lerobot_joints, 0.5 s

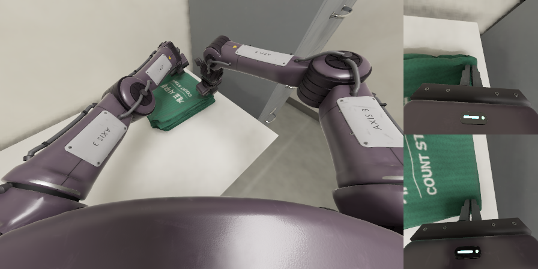R joints 93 11 -101 66 -63 -14 -76, 673 -26 65, 46 5 -89, 57 -78 25, 4. L joints 85 -8 -147 8 -27 29 0, 840 115 67, 62 -9 -78, 37 -84 39, 4. Torso joints 653. Base. Head 0 58. Camera 125 1 549, 53 0 -85, 0 -100 0
{"right_j1.pos": 92.6, "right_j2.pos": 11.4, "right_j3.pos": -101.1, "right_j4.pos": 65.6, "right_j5.pos": -62.8, "right_j6.pos": -14.1, "right_j7.pos": -75.8, "right_grip.pos": 3, "left_j1.pos": 84.7, "left_j2.pos": -8.1, "left_j3.pos": -146.9, "left_j4.pos": 8.3, "left_j5.pos": -27.0, "left_j6.pos": 29.4, "left_j7.pos": -0.4, "left_grip.pos": 4, "t1.pos": 653.2, "forward.pos": 0.0, "left.pos": 0.0, "turn_left.pos": 0.0, "pan.pos": 0.0, "tilt.pos": 58.0}

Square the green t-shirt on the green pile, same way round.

{"right_j1.pos": 94.7, "right_j2.pos": 11.8, "right_j3.pos": -100.1, "right_j4.pos": 66.4, "right_j5.pos": -65.3, "right_j6.pos": -13.2, "right_j7.pos": -75.2, "right_grip.pos": 8, "left_j1.pos": 92.1, "left_j2.pos": -3.0, "left_j3.pos": -138.5, "left_j4.pos": 21.1, "left_j5.pos": -31.4, "left_j6.pos": 22.4, "left_j7.pos": -5.3, "left_grip.pos": 8, "t1.pos": 652.9, "forward.pos": 0.1, "left.pos": 0.0, "turn_left.pos": 0.0, "pan.pos": 0.0, "tilt.pos": 58.0}
